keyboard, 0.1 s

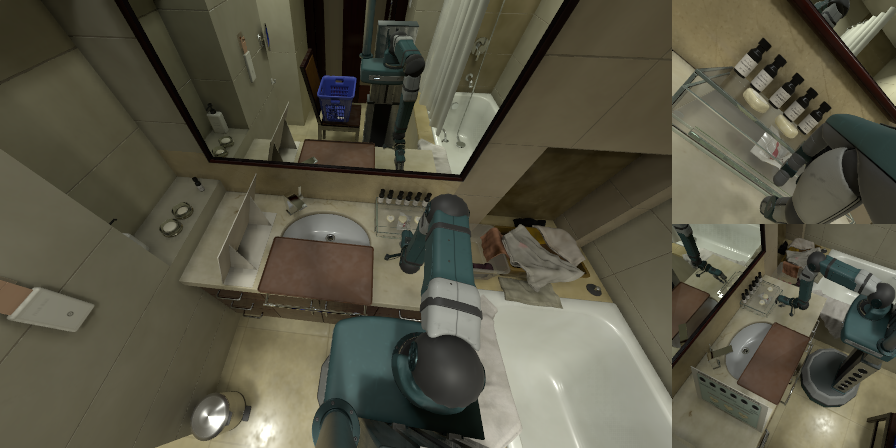R 327 940 566, 12 89 44, 24 -45 86, 6, tips 15 32 124, 15 61 125, 6 44 75. Base. Head 8 55. Camera 1756, 0 82 57, 100 0 0

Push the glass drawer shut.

> d1 w4 z4
